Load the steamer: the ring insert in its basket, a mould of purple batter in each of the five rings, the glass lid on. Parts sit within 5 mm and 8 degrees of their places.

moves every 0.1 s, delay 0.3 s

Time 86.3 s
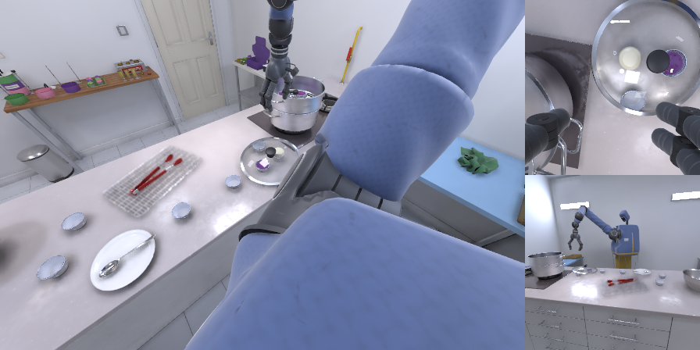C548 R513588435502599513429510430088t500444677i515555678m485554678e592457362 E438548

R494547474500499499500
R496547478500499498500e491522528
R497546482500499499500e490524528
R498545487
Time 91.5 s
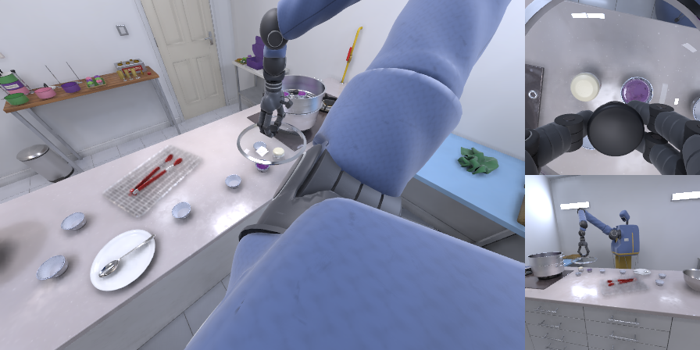C548 R509608418500600500431501428028t500472676i515523677m485522678e593465371 E438548

R483496504
R468496509
R458497513
R452497517e466514533
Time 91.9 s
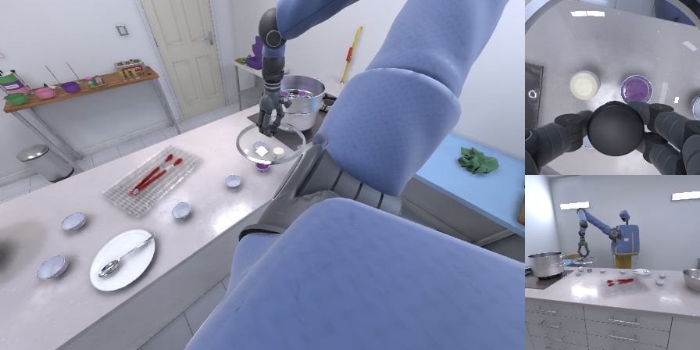C548 R506608419500600500431500428028t500472676i515523677m485522678e590466374 E438548

R452497519500500501500e465515531
R455496521e470521531
R459495522e470520527
R462495524e466513523
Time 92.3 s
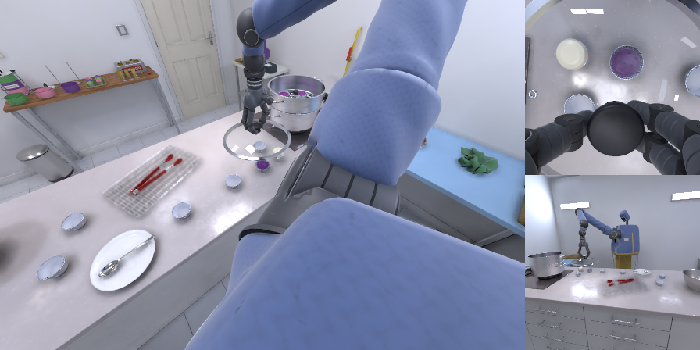C548 R487609426501600500431500428028t500472676i515523677m485522678e577471386 E438548

R463495527e461506519
R463495531e459503516
R465496536e457502514
R467495540e457503513
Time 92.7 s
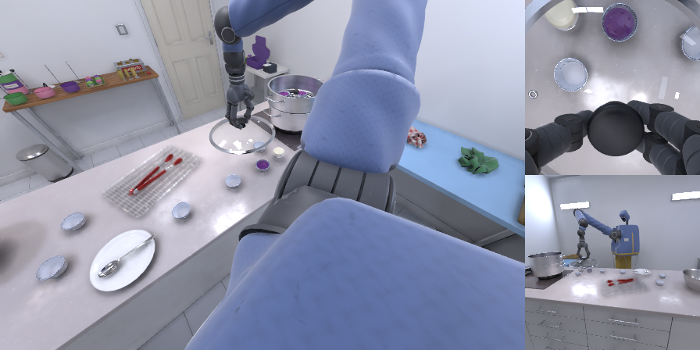C548 R470608437500600499431500428028t500472676i515523677m485522678e562476396 E438548

R471494544e457503512
R474495547e456505511
R478497550e456507510
R481501549e457512510
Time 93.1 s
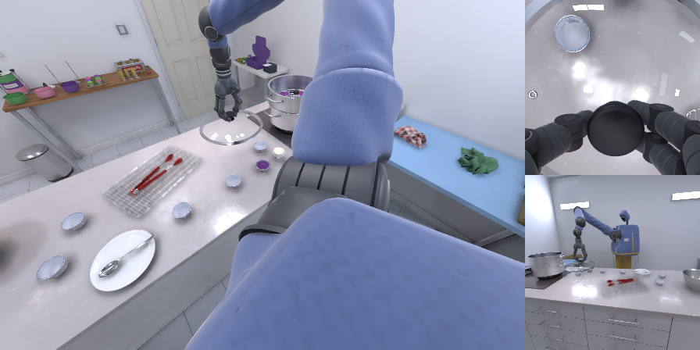C548 R456609454500600499431499428028t500472676i515523677m485522678e544476401 E438548

R485514544e461520513
R488528536502500501500e466526515
R494541522e476531516
R499546509e484532515
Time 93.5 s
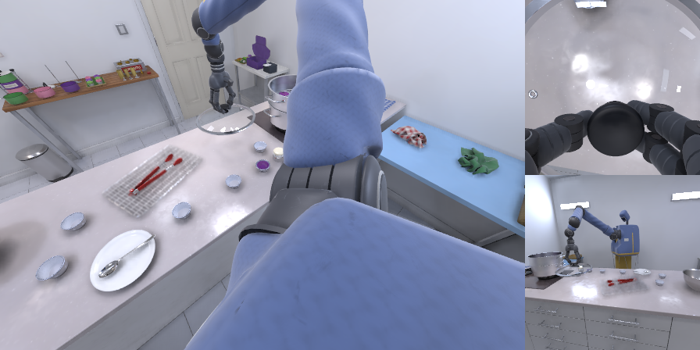C548 R448612474500600499431499428028t500472676i515523677m485522678e526480405 E438548

R502544501501500501500e490530514
R501536499e492527512
R501526498e493521509
R501518497e493516506
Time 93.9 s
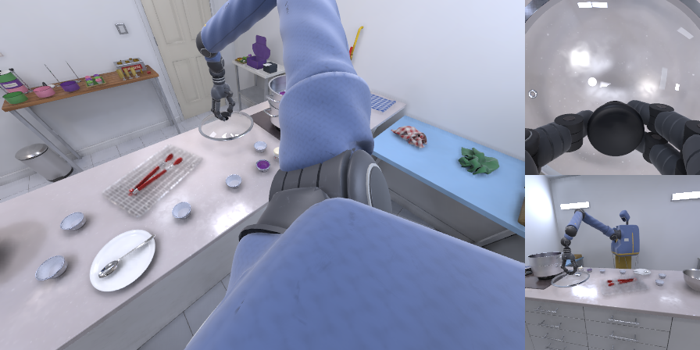C548 R446632480500600499431499428028t500472676i515523677m485522678e519491411 E438548

R501512498
R502510498
R501503499
hold
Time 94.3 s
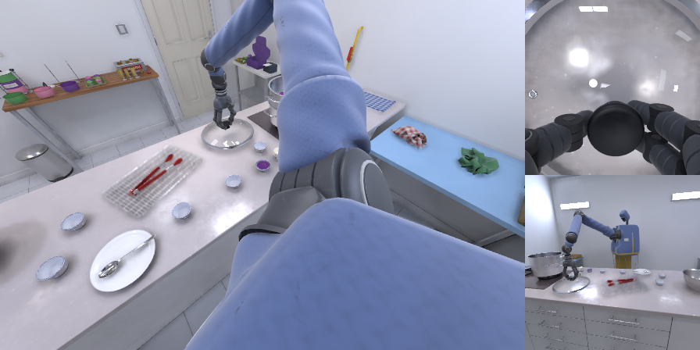C548 R446643480499600500431499428028t500472676i515523677m485522678e517497413 E438548

hold
hold
hold
hold
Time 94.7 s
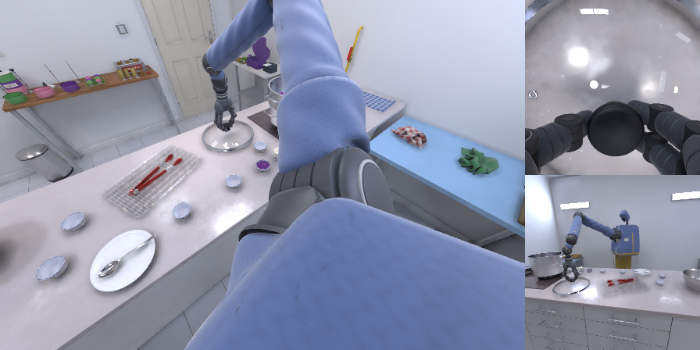C548 R446645481499600500431499428028t500472676i515523677m485522678e517498414 E438548

R501495498
hold
hold
Rt500514496
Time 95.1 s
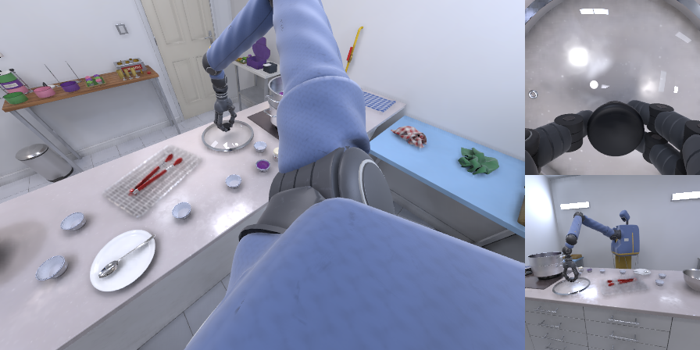C548 R446645481499600500431499428028t500472676i515523677m485522678e517498414 E438548

R501499498t500507498i500495499m500494498
Rt500499500i500500501m500500501
Rt500499500i500502500m500502500
R501499498t500498500i500503500m500503500
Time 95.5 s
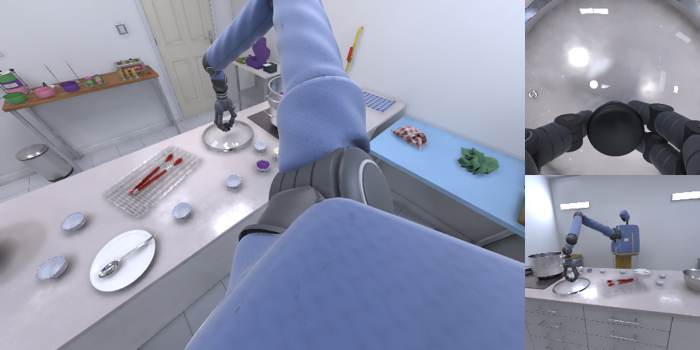C548 R446645481499600500431499428028t500472676i515522677m485522678e517498414 E438548

Rt500497500i500504500m500504500
Rt500491500i500511500m500513500
Rt500483500i500521500m500524500
R500497499t500478500i500528500m500533499
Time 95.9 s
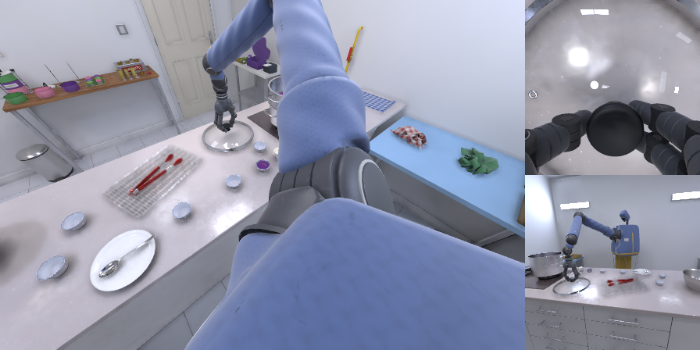C548 R446645481499600500431499428034t500469677i515525678m485525678e517499414 E438548

R500489499t500476500i500526500m500528499
R500479498t500485500m500515500
R501464498500499500500i500508500
R501451498500498500500
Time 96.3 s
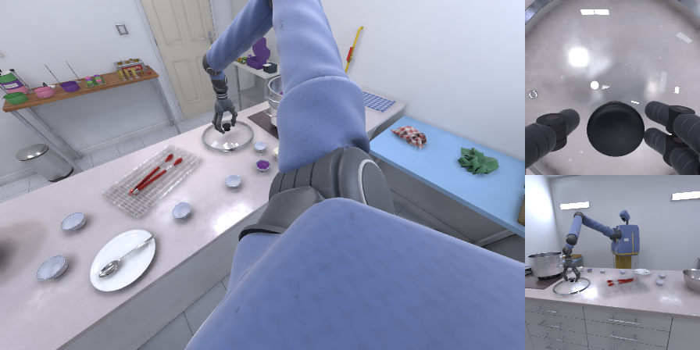C548 R446644481499600500431499428085t500446677i515552678m485555678e517498414 E438548

R503444495500496500500m500499500
R507446490500494499500
R516460477500493499500e523481490
R526477465500493499500e538490493
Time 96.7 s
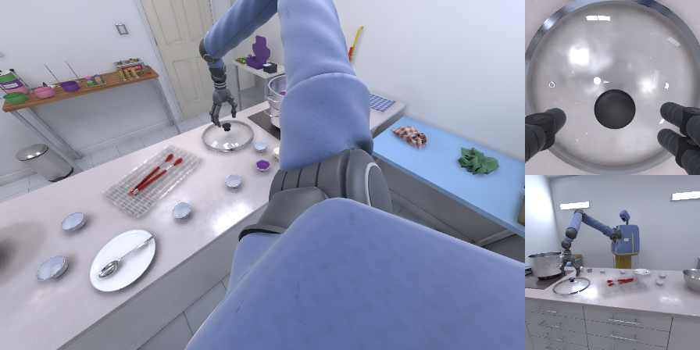C548 R446627480498600500433499426098t500439677i515560678m485560678e522488410 E438548

R533491457499493499500
R534496455499493499500
R534499454499493499500e536490488
R534499453499493499500e529482484
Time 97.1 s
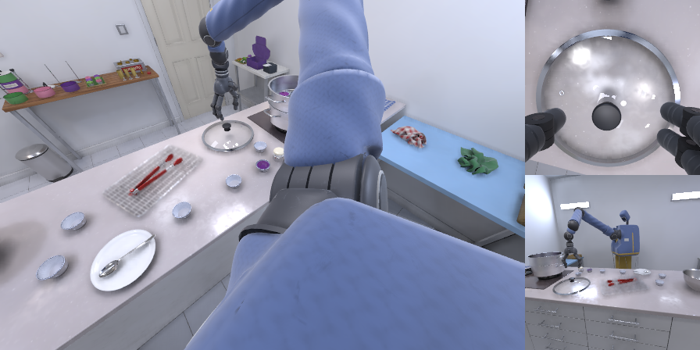C548 R456615468499600501441500419098t500439677i515560678m485560678e538481405 E438548

R534498452499493499500e530483483
R535498451499493499500e535490484
R536500452499492499500e537494484
R536500452499492499500e535494483
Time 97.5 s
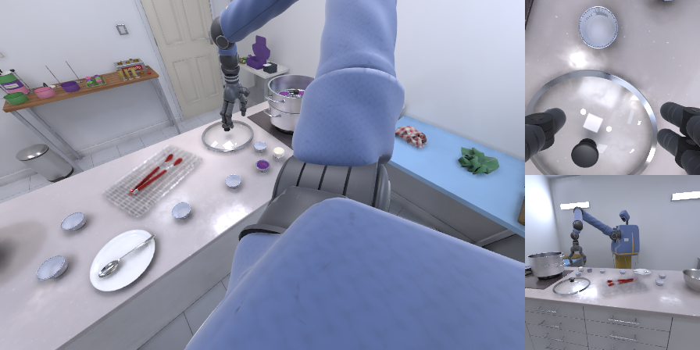C548 R469615449499600501450500413098t500439677i515560678m485560678e554474398 E438548

R535499452499493499500e533493482
R534499452499493499500e531491480
R533505453499493499500e527493482
R532513456499493499500e522498487
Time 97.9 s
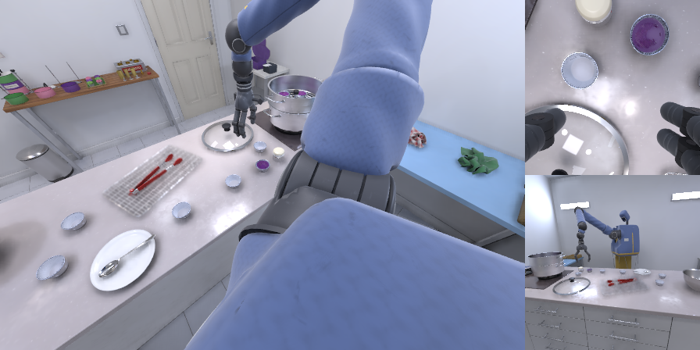C548 R485615427499600501461500408098t500439677i515560678m485560678e570470389 E438548

R526525465499495499500e515508498
R519536475e508519510
R510543485e501527519
R504544492e497531524
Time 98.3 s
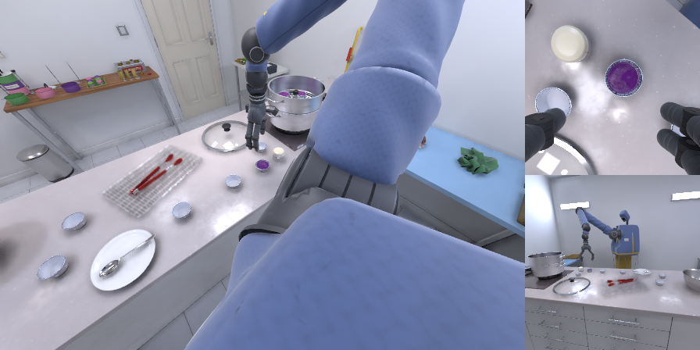C548 R496621413500600501469500405098t500439677i515560678m485560678e580469384 E438548

R502537496500500500500e496528521
R501526498
R501513498
hold
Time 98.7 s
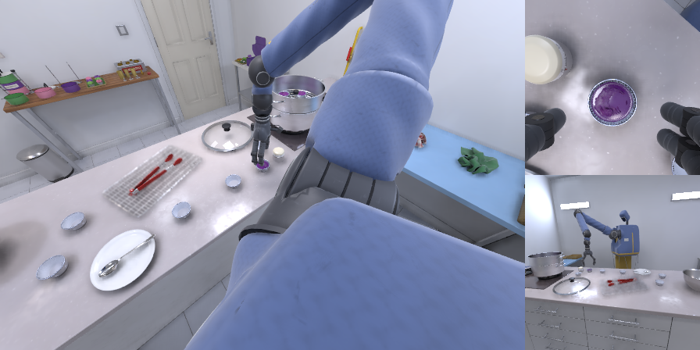C548 R499639409500600499469499405098t500439677i515560678m485560678e579480391 E438548

R500499498
hold
hold
hold
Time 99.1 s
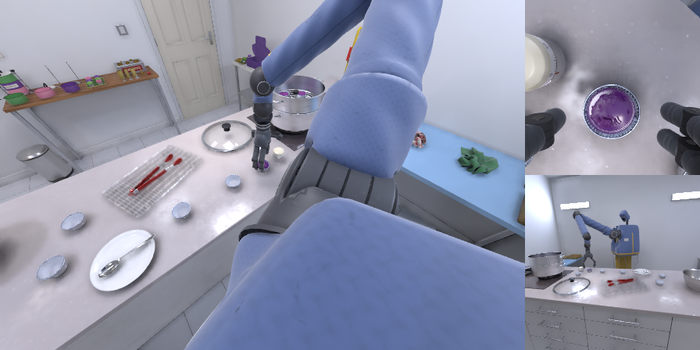C548 R499643408500600500469500405098t500439677i515560678m485560678e579483394 E438548

hold
R499498499
hold
R500499499
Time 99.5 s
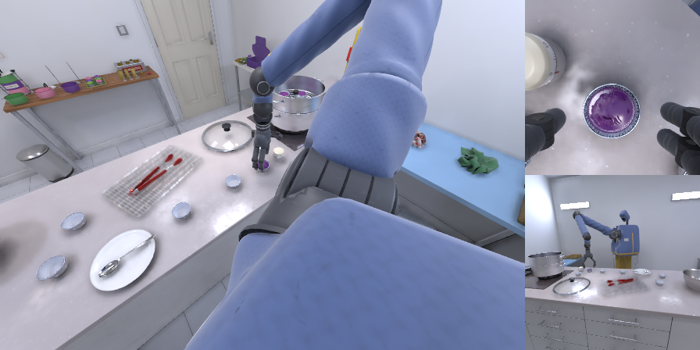C548 R499643409500600500469500405098t500439677i515560678m485560678e579483394 E438548

hold
hold
R500503499t500505500i500495500m500495500
R499508499
